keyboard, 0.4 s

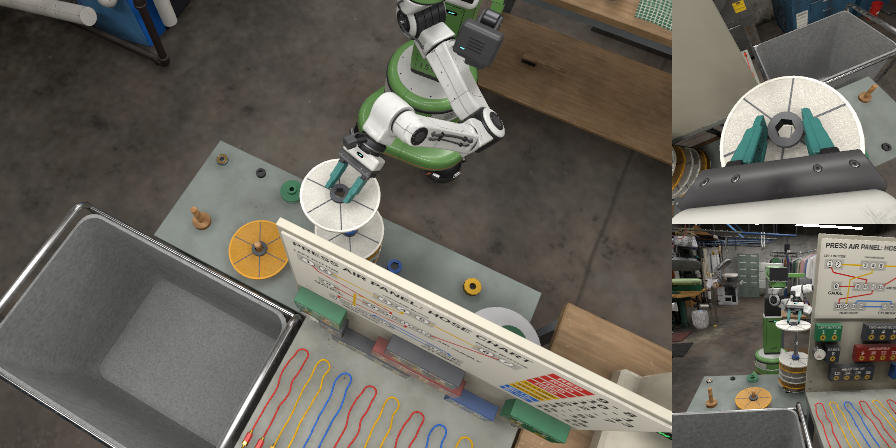R -6 1104 526, -54 61 -58, -73 0 68, 49. Base. Camera 1548, -1 93 37, 100 1 0

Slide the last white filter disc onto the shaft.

> d19 f4 s4 x10
